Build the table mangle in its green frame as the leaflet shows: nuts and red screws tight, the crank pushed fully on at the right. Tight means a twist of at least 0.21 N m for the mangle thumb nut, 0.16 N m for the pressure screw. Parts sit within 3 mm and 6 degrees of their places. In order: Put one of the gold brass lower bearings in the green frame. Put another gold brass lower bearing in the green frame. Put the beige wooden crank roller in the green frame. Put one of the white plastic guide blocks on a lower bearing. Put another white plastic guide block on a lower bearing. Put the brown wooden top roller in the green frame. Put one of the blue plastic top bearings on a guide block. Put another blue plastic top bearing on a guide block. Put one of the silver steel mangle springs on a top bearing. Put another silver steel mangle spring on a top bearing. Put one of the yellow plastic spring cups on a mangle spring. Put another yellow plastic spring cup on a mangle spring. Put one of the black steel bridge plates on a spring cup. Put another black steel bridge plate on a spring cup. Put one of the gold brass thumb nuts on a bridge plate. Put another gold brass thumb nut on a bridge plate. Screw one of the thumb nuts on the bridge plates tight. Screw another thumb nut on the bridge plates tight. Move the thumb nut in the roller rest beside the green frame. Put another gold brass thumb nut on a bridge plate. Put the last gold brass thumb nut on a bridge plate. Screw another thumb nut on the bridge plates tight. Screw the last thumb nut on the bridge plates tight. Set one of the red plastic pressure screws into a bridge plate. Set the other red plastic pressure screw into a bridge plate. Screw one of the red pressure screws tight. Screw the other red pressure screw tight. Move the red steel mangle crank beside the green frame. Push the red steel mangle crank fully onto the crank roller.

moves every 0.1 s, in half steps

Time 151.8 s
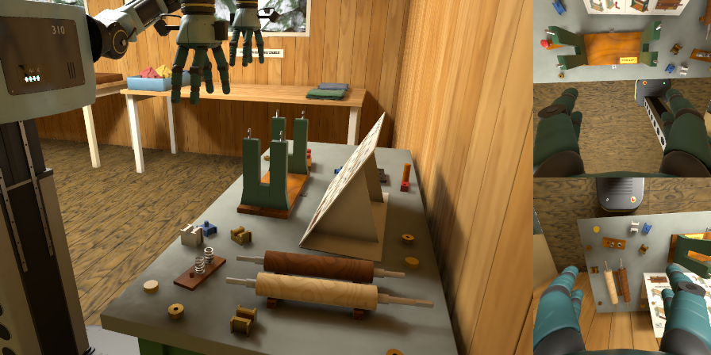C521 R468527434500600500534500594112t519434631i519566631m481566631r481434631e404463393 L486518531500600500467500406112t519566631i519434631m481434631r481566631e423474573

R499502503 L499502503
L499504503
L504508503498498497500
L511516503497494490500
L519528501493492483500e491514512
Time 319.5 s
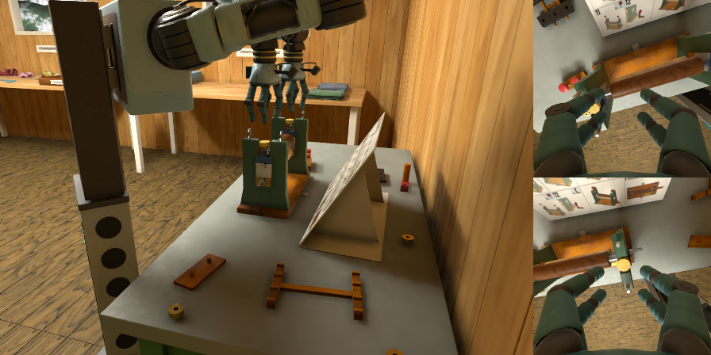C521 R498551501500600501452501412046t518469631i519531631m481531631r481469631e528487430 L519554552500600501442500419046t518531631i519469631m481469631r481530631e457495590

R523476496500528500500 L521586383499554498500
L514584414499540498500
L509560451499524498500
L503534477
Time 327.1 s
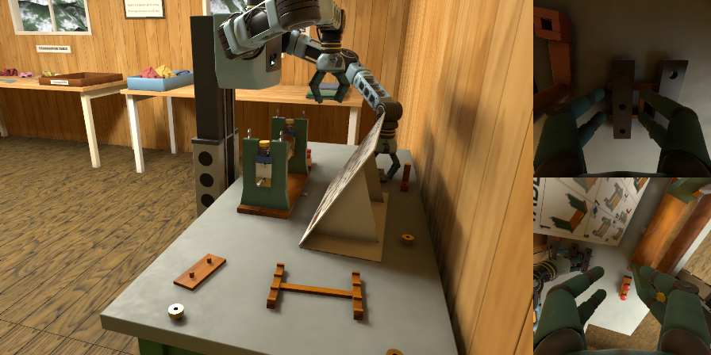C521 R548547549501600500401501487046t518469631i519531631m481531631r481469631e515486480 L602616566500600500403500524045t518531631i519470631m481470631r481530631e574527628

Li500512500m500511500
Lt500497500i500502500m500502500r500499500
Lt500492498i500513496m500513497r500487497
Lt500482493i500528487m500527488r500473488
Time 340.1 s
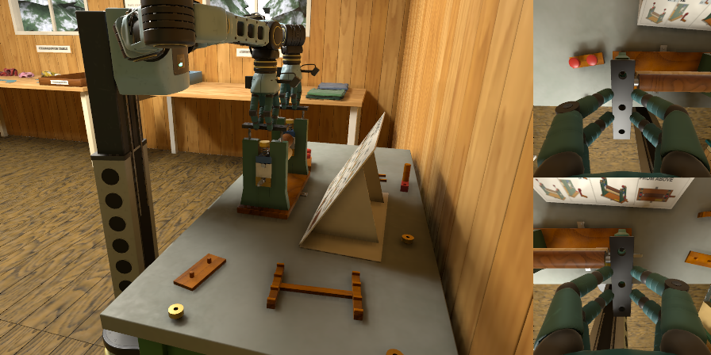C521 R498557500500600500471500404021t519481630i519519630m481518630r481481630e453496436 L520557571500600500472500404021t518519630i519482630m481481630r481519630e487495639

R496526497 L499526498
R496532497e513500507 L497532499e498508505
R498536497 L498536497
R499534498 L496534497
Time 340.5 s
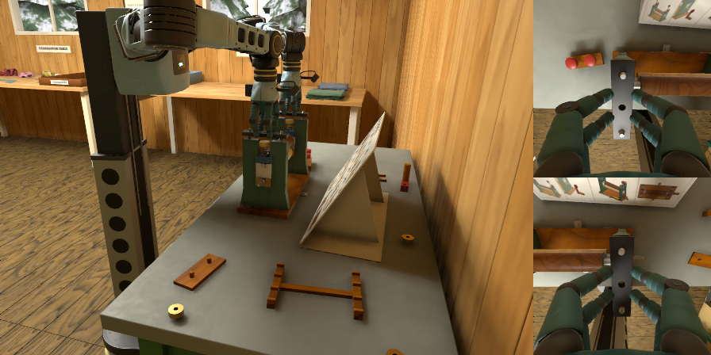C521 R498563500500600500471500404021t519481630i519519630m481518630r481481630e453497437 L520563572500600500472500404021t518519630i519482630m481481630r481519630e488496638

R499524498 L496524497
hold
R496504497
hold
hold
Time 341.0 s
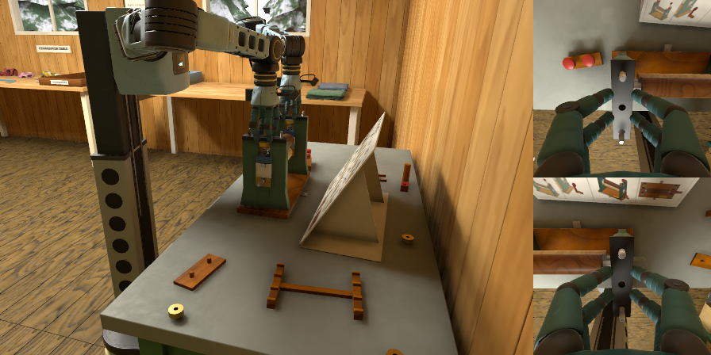C521 R498565500500600500471500404021t519481630i519519630m481518630r481481630e454498437 L520565571500600500472500404021t518519630i519482630m481481630r481519630e488497638

L499498498
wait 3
R496504497t500512495i500478490m500478490r500521491 L496500497t500487496i500522491m500522490r500477490
R496502497t500502499i500496499m500496499r500504499 L496502497t500498500i500504499m500504499r500496499
Rt500498500i500502500m500502500r500498500 Lt500502500i500498500m500498500r500502500
Rt500497500i500504500m500504500r500496500 Lt500504500i500496500m500496500r500504500
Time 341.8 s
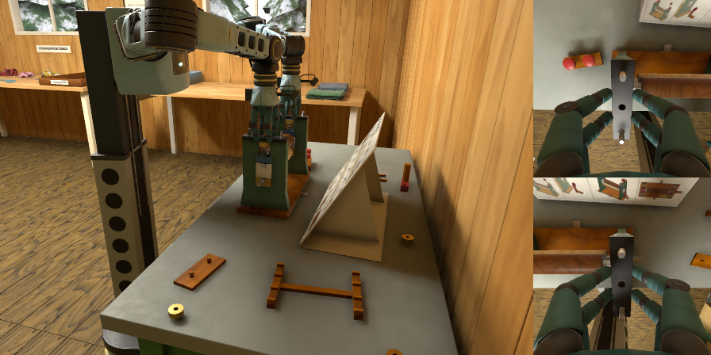C521 R498565500500600500471500404024t519479630i519520630m481520630r481479630e454498437 L520565572500600500472500404024t518521630i519480631m481480630r481520630e488497638

Rt500494500i500507500m500508500r500493500 Lt500507500i500493500m500493500r500507500
Rt500492501i500509500m500509500r500492500 Lt500508500i500491500m500492500r500508500
Rt500494501i500507501m500507501r500494501 L499500498t500505501i500493501m500494501r500506501
Ri500504501r500497501
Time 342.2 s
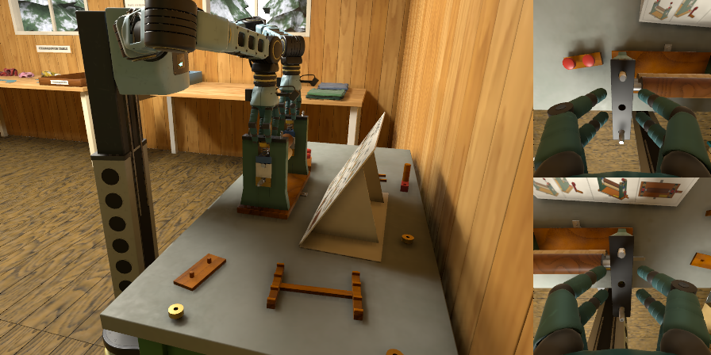C521 R498565500500600500471500404040t519472630i519528631m481528630r481472630e454498437 L520565572500600500472500404040t518528630i519472631m481473630r481527630e488498638

R499500498
hold
R499492498 L498486497
R498480497 L498454497
R498466497 L495426503500492500500t500501500
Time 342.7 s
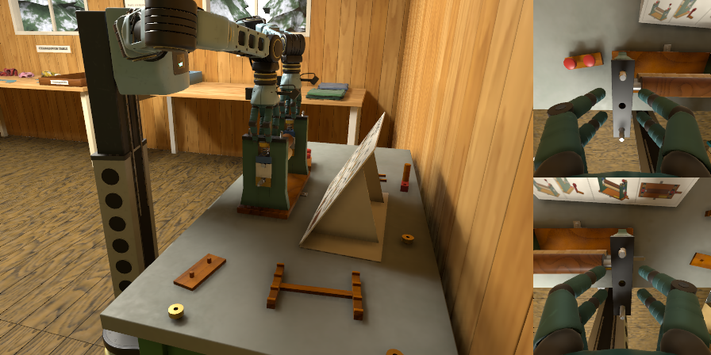C521 R498564500500600500471500404042t519471631i519529631m481529631r481471631e454498437 L520562572500600500472500404042t518528631i519470631m481471631r481529631e488497638

R496458497 L489416518500476500500
R496460497 L479430544500456500500
L463464585501432502500
R499490498 L451502617501412502500
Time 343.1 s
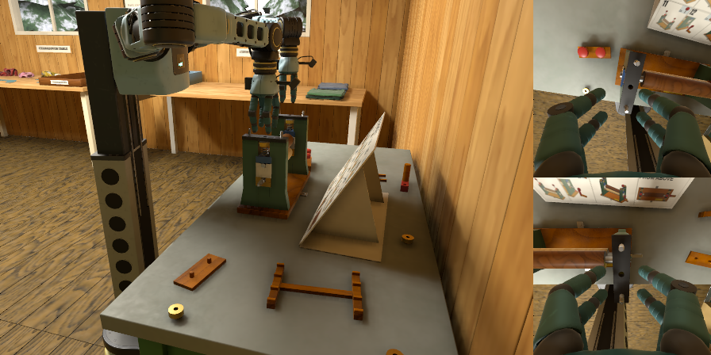C521 R498557500500600500471500404042t519471631i519529631m481529631r481471631e453496436 L517550578501600499493500400043t518529631i519470631m481471631r481529631e484492646

L444534633501398502500
L443560631501392502500e408524614
L447582615501388502500
L454600597502386503500
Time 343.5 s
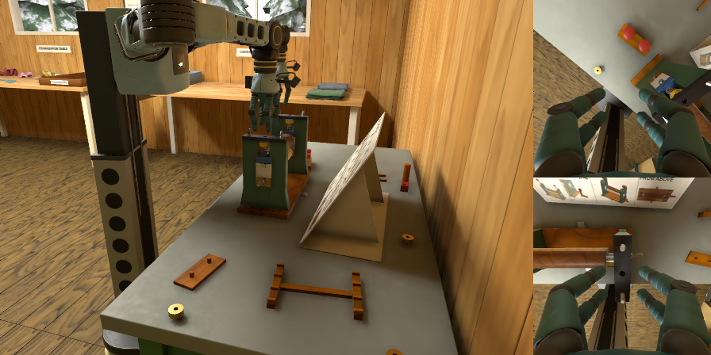C521 R498557500500600500471500404042t519471631i519529631m481529631r481471631e453496436 L509558600501600499551499414043t518529631i519470631m481471631r481529631e470495664

L463618576502386503500
L472632560501388502500
L479646544503388501500
L483654530502392499500
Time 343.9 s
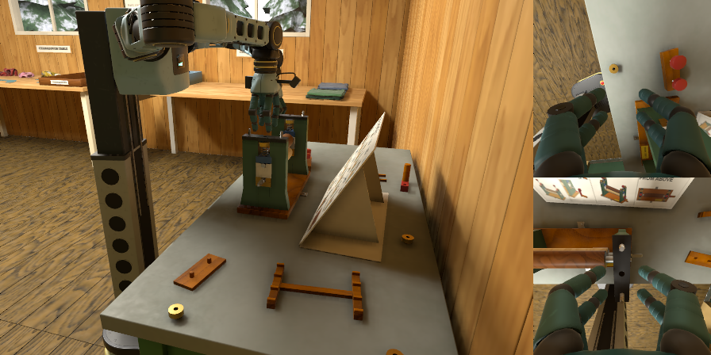C521 R498557500500600500471500404042t519471631i519529631m481529631r481471631e453496436 L504580612500600500593500464043t518529631i519470631m481471631r481529631e462503671

L487662519502398499500e512550489
L492654509501414497500
L495632503501440497500
L496598500499466498500
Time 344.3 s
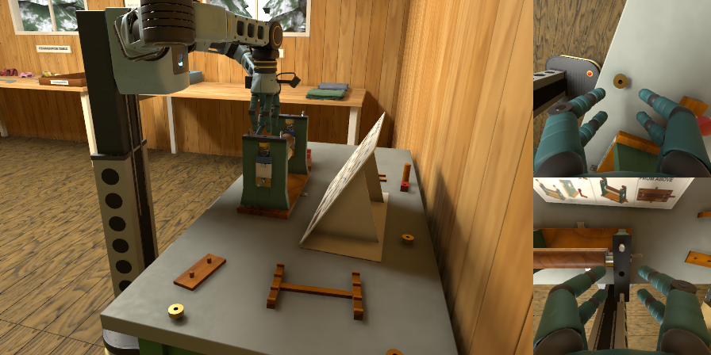C521 R498557500500600500471500404042t519471631i519529631m481529631r481471631e453496436 L503605615499600500599500516043t518529631i519470631m481471631r481529631e466512668

L496558497
R496500497
hold
L499500498
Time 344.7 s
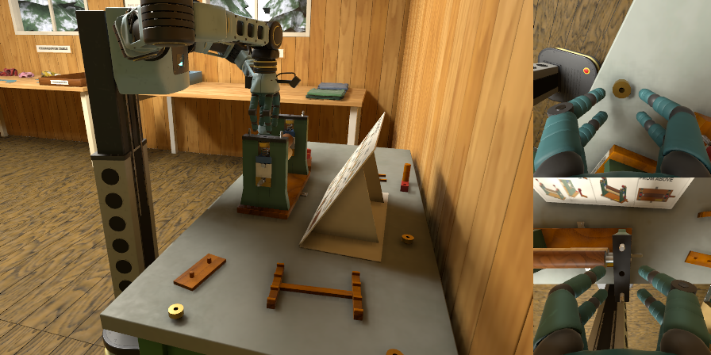C521 R498557500500600500471500404042t519471631i519529631m481529631r481471631e453496436 L502613615500600500598500522043t518529631i519470631m481471631r481529631e467515666

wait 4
L499502498
hold
hold
L499500498
hold
hold
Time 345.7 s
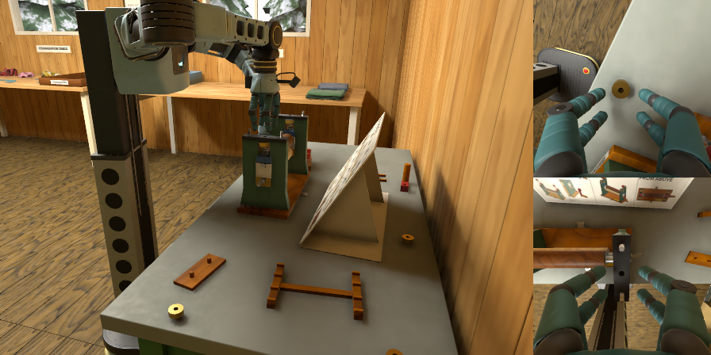C521 R498557500500600500471500404042t519471631i519529631m481529631r481471631e453496436 L503613615500600500598500522043t518529631i519470631m481471631r481529631e467515666

L498510497502498499500
L495520496
L494528494
L495528496
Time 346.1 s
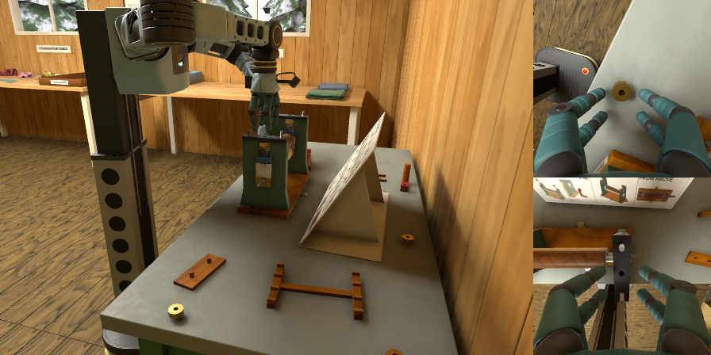C521 R498557500500600500471500404042t519471631i519529631m481529631r481471631e453496436 L502616614500600500597500523043t518529631i519470631m481471631r481529631e468516665

hold
hold
hold
hold
Lt500494500i500507500m500506500r500494500
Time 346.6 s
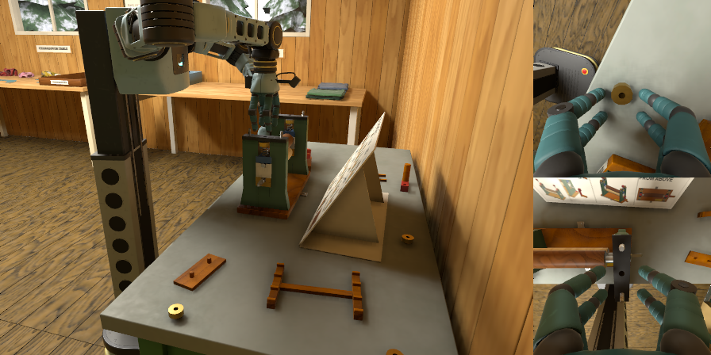C521 R498557500500600500471500404042t519471631i519529631m481529631r481471631e453496436 L502618614500600500597500523042t518529631i519470631m481471631r481529631e468518664

Lt500488500i500513500m500512500r500488500
Lt500488500i500513500m500512500r500488500
Lt500494500i500506500m500506500r500494500
Lt500497499i500507498m500506498r500494498
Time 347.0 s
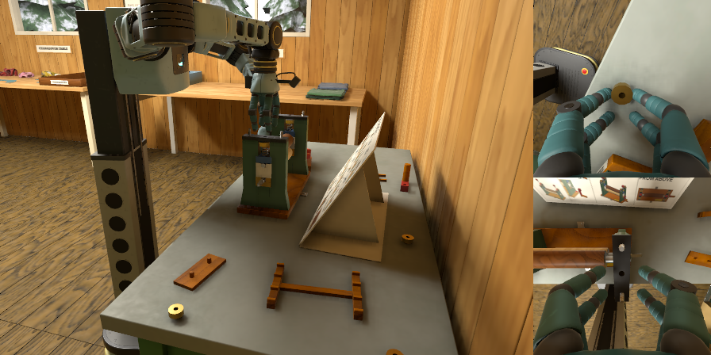C521 R498557500500600500471500404042t519471631i519529631m481529631r481471631e453496436 L502618614500600500597500523023t518519631i519480632m481482631r481518631e468518664

Lt500492496i500514494m500511495r500488495
Lt500488495i500521491m500517492r500482492
Li500519492
R500498496 L498496497t500487496i500520492m500510496r500490496
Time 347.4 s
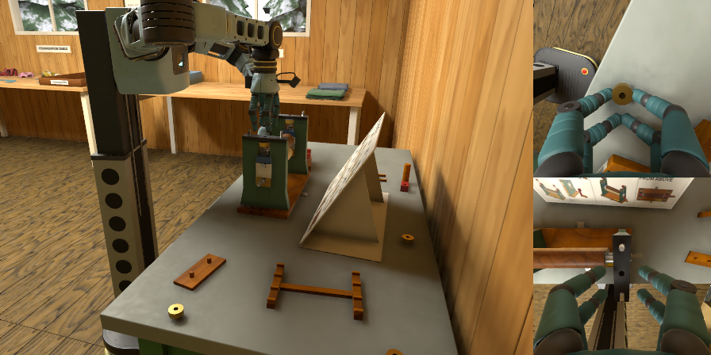C521 R498557500500600500471500404042t519471631i519529631m481529631r481471631e453496436 L502618614500600500597500523020t518519630i519482631m481493626r481506626e468518664

R509480488500506500500 L498470497500494500500r500494498
R519462478500512500500 L504438495500484500500m500506498
R525448472502514499500 L521404493500460500500
R525448472502514499500 L541384486500438500500e497454511
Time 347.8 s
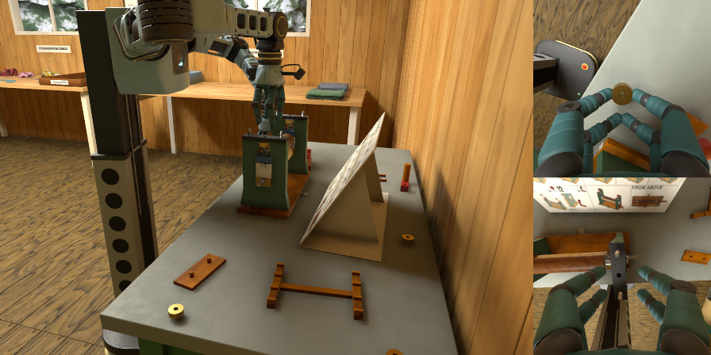C521 R501550497500600501466501406042t519471631i519529631m481529631r481471631e452495436 L504607614501600500593499536020t518518630i519482631m481494627r481506627e467515667

R519464480 L558374481500416500500e507456501
R509482488 L566372479500404500500
L568376478501398502500
L566380479501396502500
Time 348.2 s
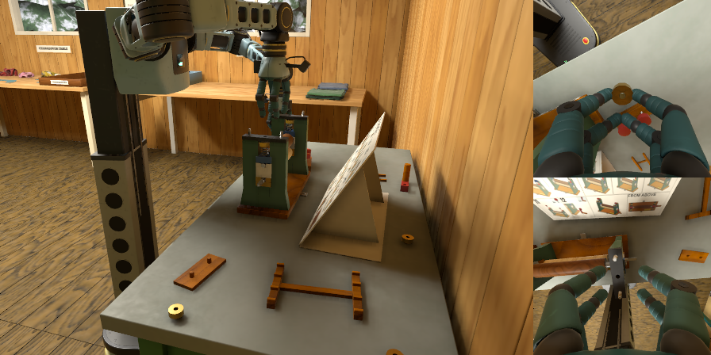C521 R503547495500600501463501407042t519471631i519529631m481529631r481471631e451494436 L515586611500600500561500579020t518518630i519482631m481493627r481506627e469507666

L568382478500396500500
L568382478500396500500
L571378476500398500500e531458466
L571376476500404500500e533454461
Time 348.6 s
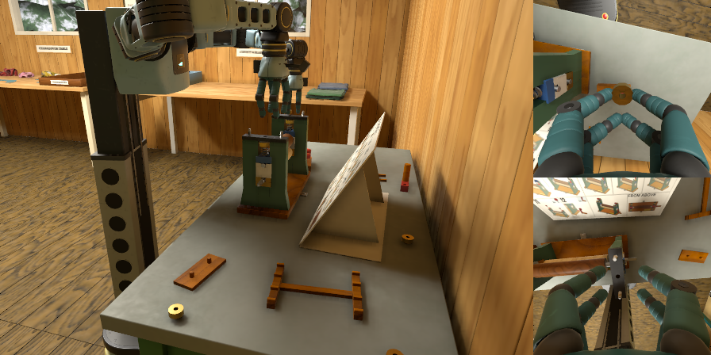C521 R503547495500600501463501407042t519471631i519529631m481529631r481471631e451494436 L527565607500600500505500600020t518518630i519482631m481493627r481506627e474502661

L565386477502418499500e530458460
L552408482502438499500e523466467
L533442489502462499500
L515472494
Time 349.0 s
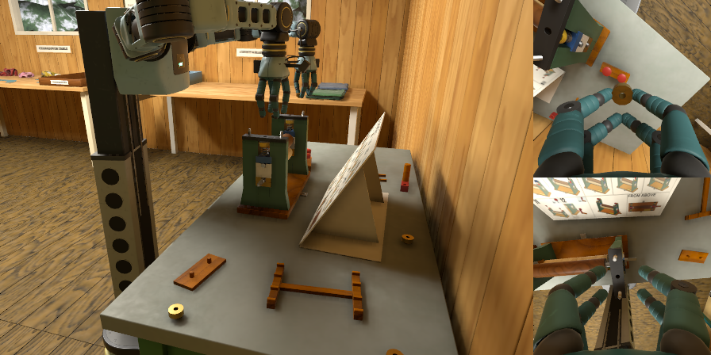C521 R503547495500600501463501407042t519471631i519529631m481529631r481471631e451494436 L536551605499600501470499596020t518518630i519482631m481493627r481506627e479495654

L503490496
L498498497499500498500
L496500497
hold
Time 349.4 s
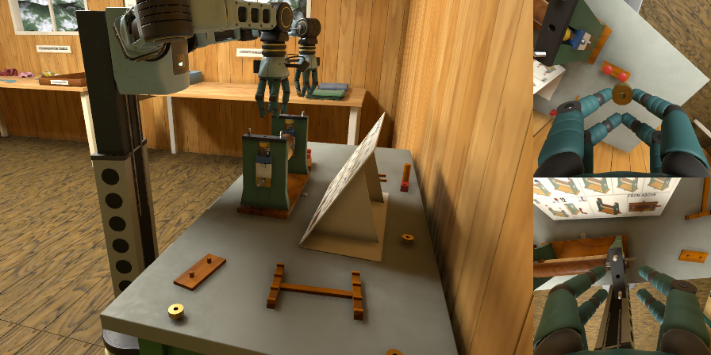C521 R503547495500600501463501407042t519471631i519529631m481529631r481471631e451494436 L536550605500600500469500595020t518518630i519482631m481493627r481506627e479494654

hold
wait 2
B504495500
B512486500
B521476500
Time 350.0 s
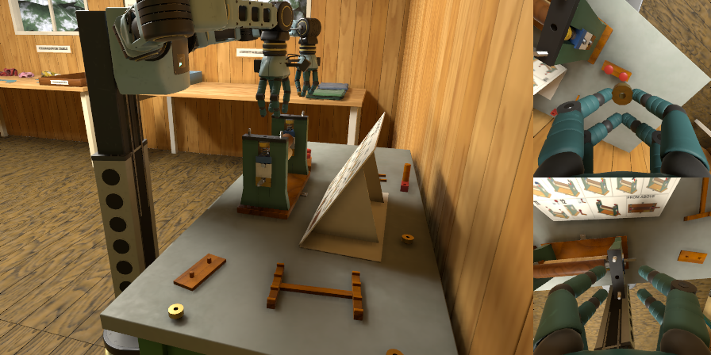C521 R504546494500600500463501407042t519471631i519529631m481529631r481471631e453494433 L537550604500600500470500595020t518518630i519482631m481493627r481506627e481495651

B528467500
B534459501
B539454501
B542451500
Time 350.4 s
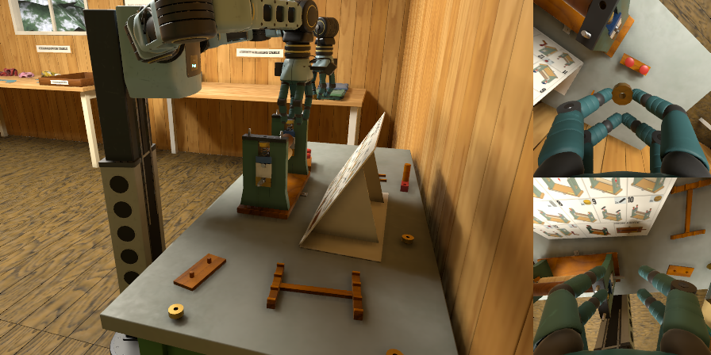C521 R518547475500600501463501407042t519471631i519529631m481529631r481471631e466494417 L551550585500600500470500595020t518518630i519482631m481493627r481506627e494495635

B542450500
B540452500
B537456500
B532462500
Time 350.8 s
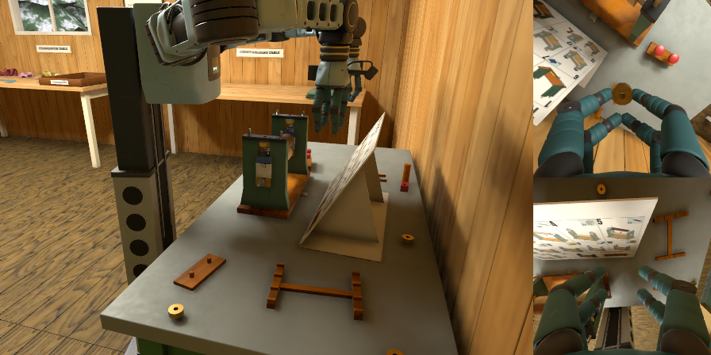C521 R533547457500600501463501407042t519471631i519529631m481529631r481471631e483494396 L566551567500600500470500595020t518518630i519482631m481493627r481506627e510495614

B526469501
B518479500
B510489500
hold
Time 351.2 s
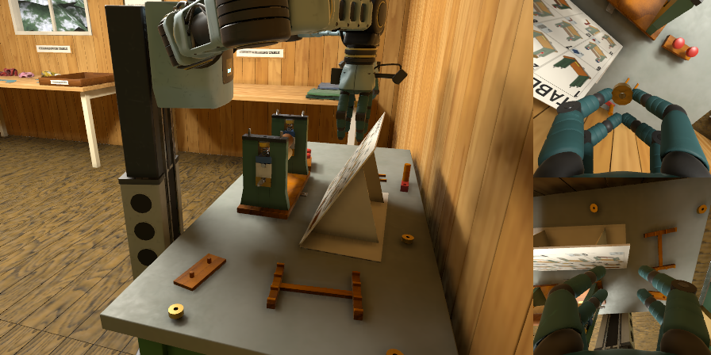C521 R543547444500600501463501407042t519471631i519529631m481529631r481471631e491493386 L576551554500600501470499595020t518518630i519482631m481493627r481506627e518495605

hold
hold
hold
hold
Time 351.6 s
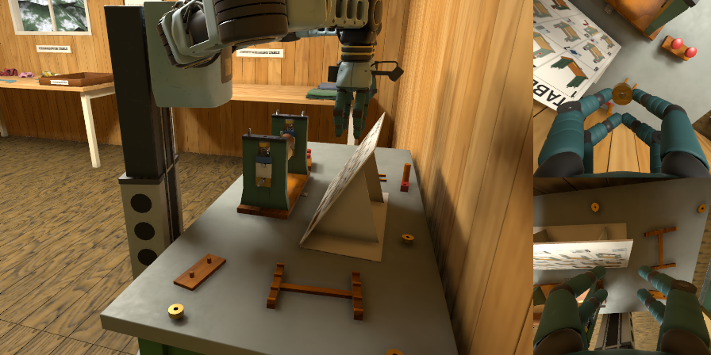C521 R542547446500600501463501407042t519471631i519529631m481529631r481471631e491493387 L575550556500600500469500595020t518518630i519482631m481493627r481506627e517495605

hold
hold
hold
hold
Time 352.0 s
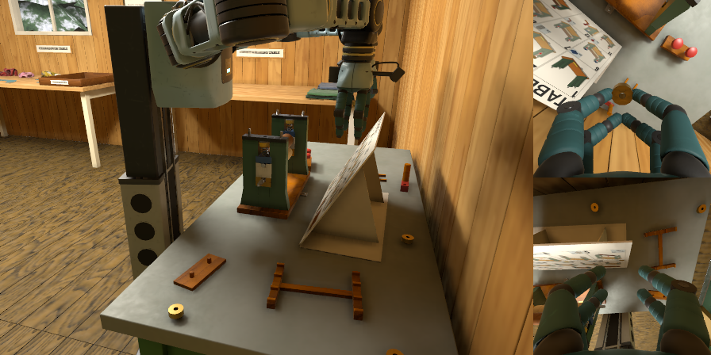C521 R543547445500600501463501407042t519471631i519529631m481529631r481471631e491493386 L575550556500600500469500595020t518518630i519482631m481493627r481506627e517495605

R501498497502502499500
R511480499504508500500
R529462502510518497500
R564468508517534497500
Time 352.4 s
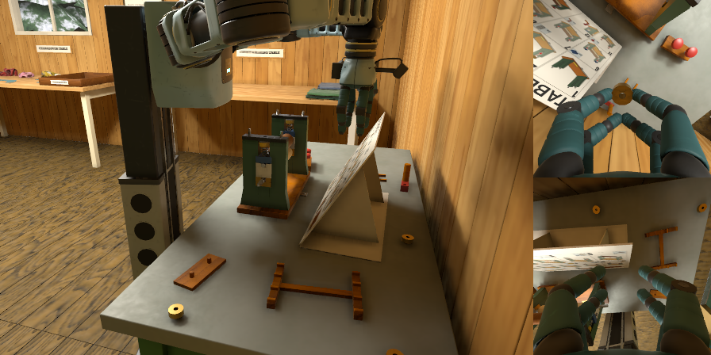C521 R545544446501600503459503409042t519471631i519529631m481529631r481471631e492493387 L575550555500600500469500595020t518518630i519482631m481493627r481506627e517495605

R601490512526546497500
R627522518531558498500
R638546521537566500500
R635564527540572502500e562526545
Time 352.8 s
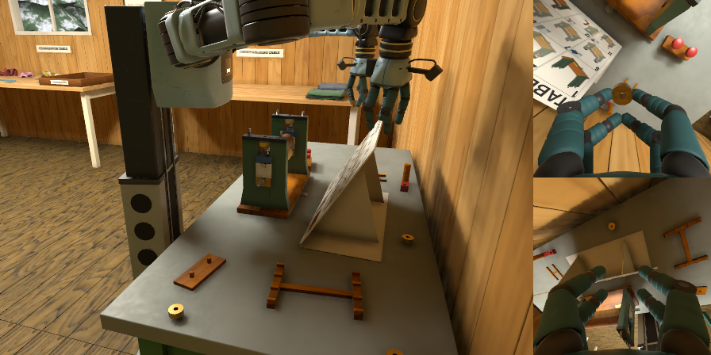C521 R564545449503598518434516427042t519471631i519529631m481529631r481471631e500494392 L575550555500600500469500595020t518518630i519482631m481493627r481506627e517495605

R625578530544576505500
R600598531546576508500
R573616528546574513500
R543636519548570516500
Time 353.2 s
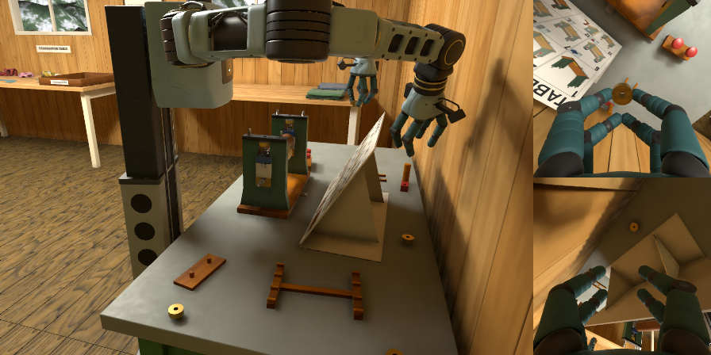C521 R583559455510591540409524467042t519471631i519529631m481529631r481471631e508501398 L575550555500600500469500595020t518518630i519482631m481493627r481506627e517495605

R525650511549568521500
R512660505548564524500
R505662502546560525500
R500658500542552525500
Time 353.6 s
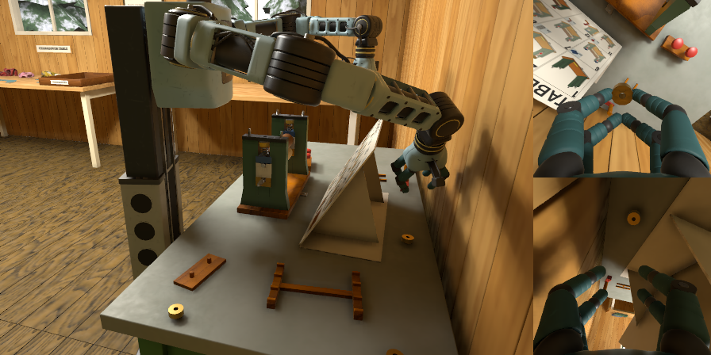C521 R587584458516579559401514508042t519471631i519529631m481529631r481471631e509517401 L575550555500600500469500595020t518518630i519482631m481493627r481506627e517495605

R498646497535542522500
R495618496525528516500
R495590496514516508500
R495554498
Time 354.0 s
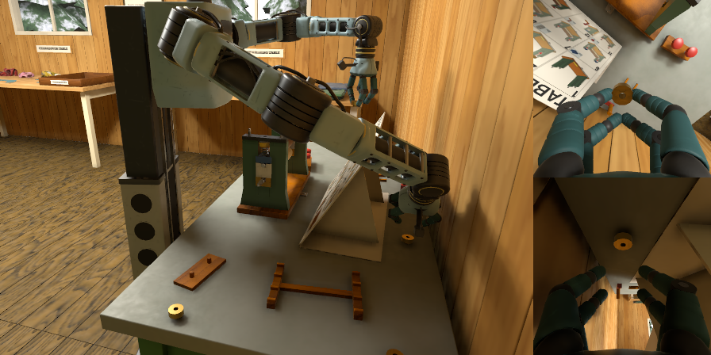C521 R587603458519571568404501527042t519471631i519529631m481529631r481471631e509531408 L575550555500600500469500595020t518518630i519482631m481493627r481506627e517495605

hold
hold
hold
hold
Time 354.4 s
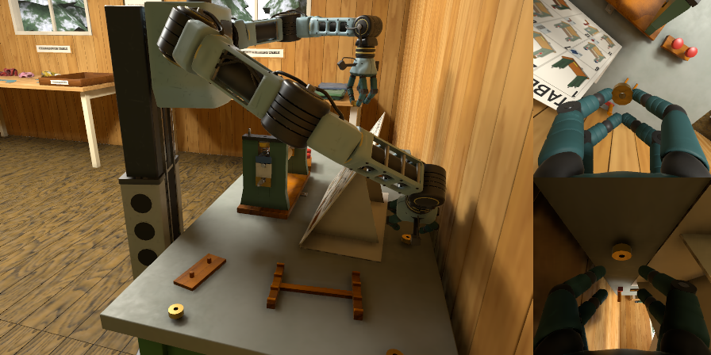C521 R587608458520570568404500529042t519471631i519529631m481529631r481471631e509533409 L575550555500600500469500595020t518518630i519482631m481493627r481506627e517495605

R498506497500502500500
R498512497499502498500
R496520497
R496528497
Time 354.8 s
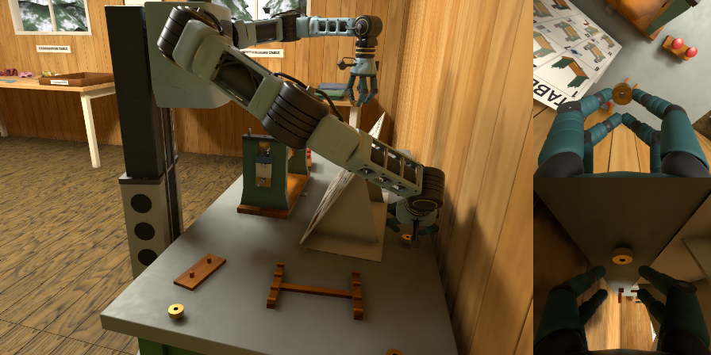C521 R587610458521571568404500530042t519471631i519529631m481529631r481471631e509534409 L575550555500600500469500595020t518518630i519482631m481493627r481506627e517495605

R496532497
R497532499
R497522499
R497514499
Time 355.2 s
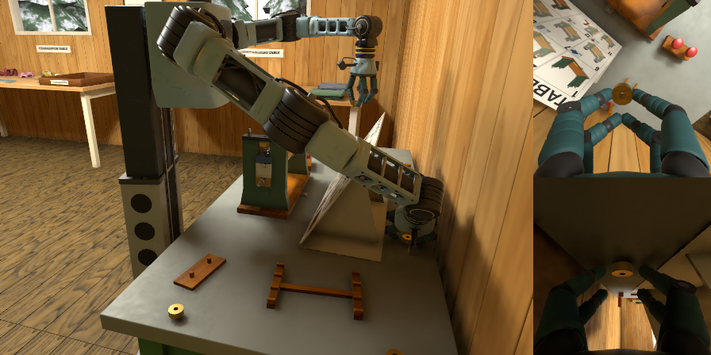C521 R587615458521570568404500530042t519471631i519529631m481529631r481471631e509537413 L575550555500600500469500595020t518518630i519482631m481493627r481506627e517495605

hold
hold
hold
Rt500505501i500494500m500494500r500506500
Rt500511501i500488500m500488500r500512500
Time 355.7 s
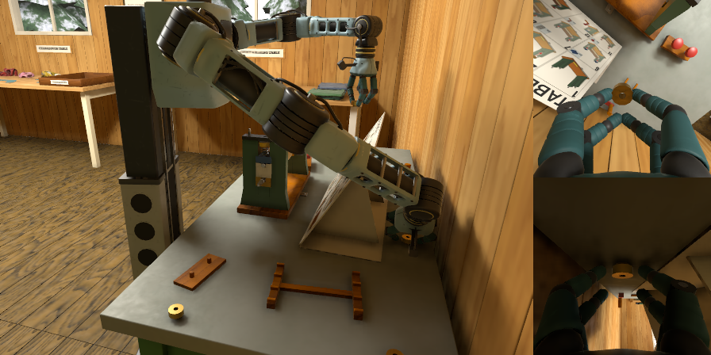C521 R587615458521571568404500530038t519473631i519527631m481527631r481473631e509537413 L575550555500600500469500595020t518518630i519482631m481493627r481506627e517495605

Rt500512500i500488500m500488500r500512500
Rt500506500i500494500m500494500r500506500
Rt500504498i500493498m500494498r500506498
Rt500505497i500490496m500493497r500506497
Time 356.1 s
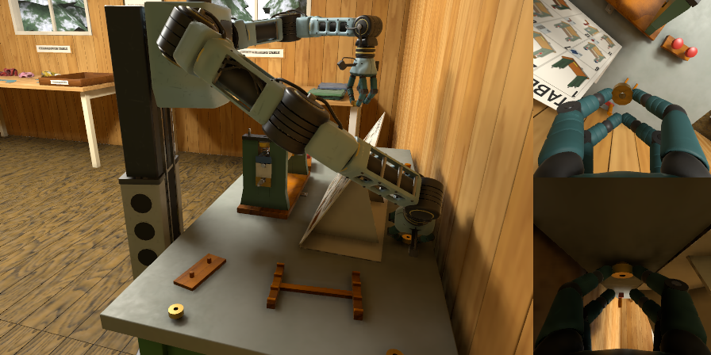C521 R587615458521571568404500530024t519480631i519521632m481517631r481483630e509537413 L575550555500600500469500595020t518518630i519482631m481493627r481506627e517495605

R497496499
R497476499t500507498i500489496m500493498r500506498
R496452497i500490497m500496499
R494424494500496500500r500503500
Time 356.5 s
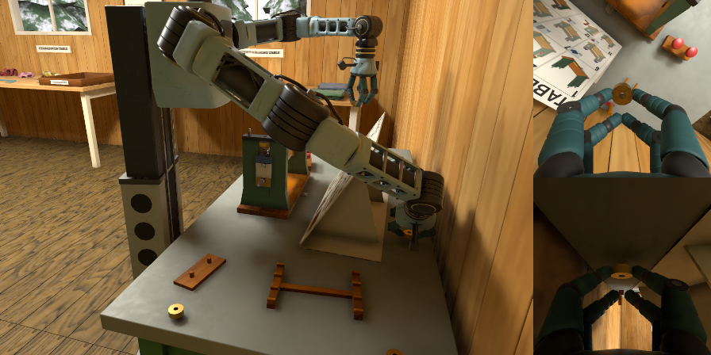C521 R587610458521571567405501530023t519480631i519519631m481511628r481489628e509535411 L575550555500600500469500595020t518518630i519482631m481493627r481506627e517495605

R490402490500492500500
R474382474498484501500t500509498i500488497m500498500r500503500e485428442
R452374456498478501500t500510498i500486496m500496499r500504499e471424432
R425390428498474501500t500511497i500484495m500494498r500506498e452434426
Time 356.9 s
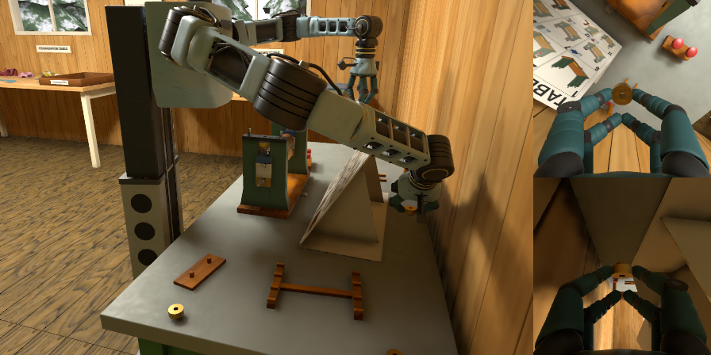C521 R582591453516572568402501522022t519481631i519520631m481508628r481492628e505524400 L575550555500600500469500595020t518518630i519482631m481493627r481506627e517495605

R401416406501470502500t500512496i500482493m500494497r500506497e432450428
R388448391501468502500t500513495i500480492m500493496r500507496e425464437
R381474386501466502500i500479492
R380500384501466502500
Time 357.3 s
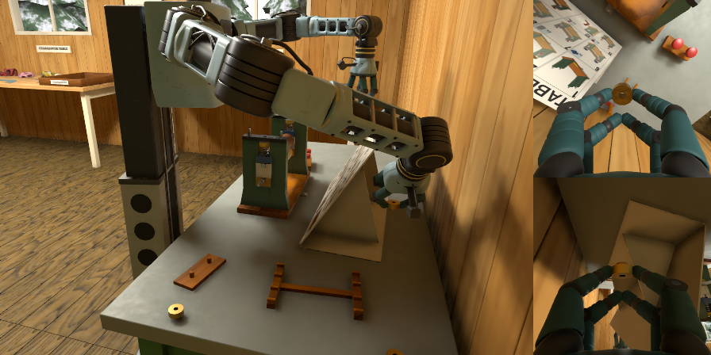C521 R564582435504572569400502505021t519482631i519519631m481506627r481494627e492516387 L575550555500600500469500595020t518518630i519482631m481493627r481506627e517495605

R381522386502466503500
R389554393504466503500
R402584404504468503500
R426614429504472503500
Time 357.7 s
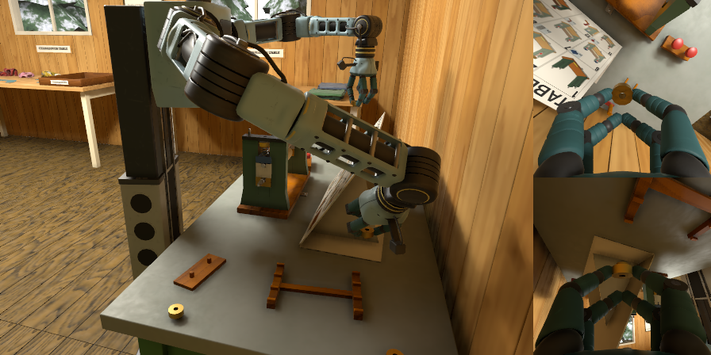C521 R546591418491571570401501486021t519482631i519519631m481506627r481494627e483516383 L575550555500600500469500595020t518518630i519482631m481493627r481506627e517495605

R451628454501478502500
R474620478500486500500
R488600491500492500500
R495574496
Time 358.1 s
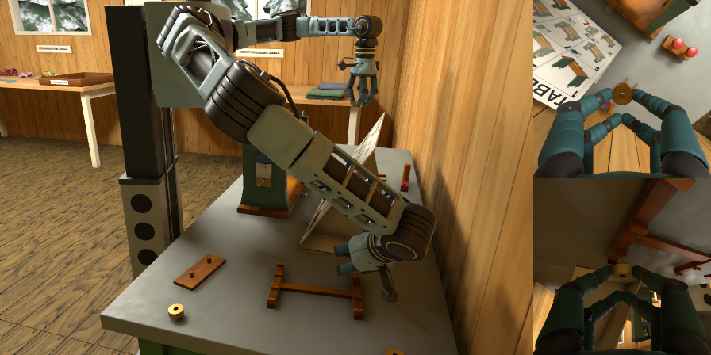C521 R542610414485570570402500478021t519482631i519519631m481506627r481494627e489525388 L575550555500600500469500595020t518518630i519482631m481493627r481506627e517495605

R496554497
R496534497
R496522497
Rt500512496i500482492m500493497r500507497
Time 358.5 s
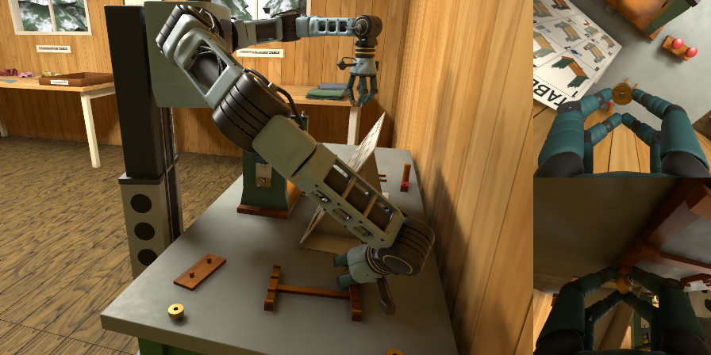C521 R542614414485570569402501478011t519486629i519513630m481506627r481494627e491529391 L575550555500600500469500595020t518518630i519482631m481493627r481506627e517495605

hold
hold
hold
R499502498
hold
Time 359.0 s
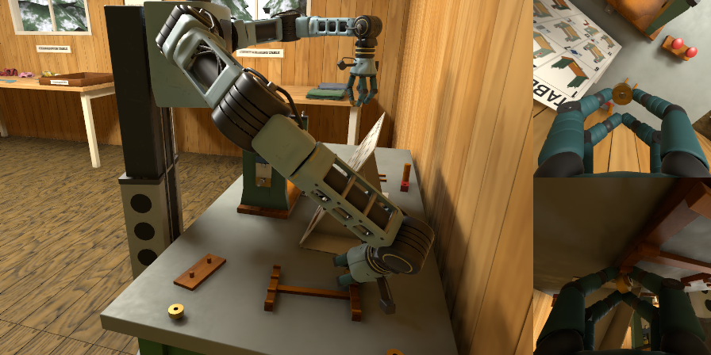C521 R542614414485571569402500478010t518487629i519514630m481506627r481494627e491529391 L575550556500600500469500595020t518518630i519482631m481493627r481506627e517495605

hold
hold
R499502498
hold
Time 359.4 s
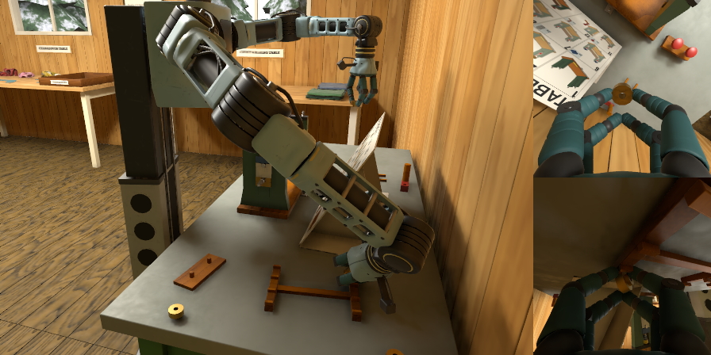C521 R542614414485571569402500478009t518489629i519513630m481506627r481494627e491529391 L575550555500600500469500595020t518518630i519482631m481493627r481506627e517495605

hold
hold
Rm500494497r500506497
R497506499t500504498i500492497m500497498r500503498
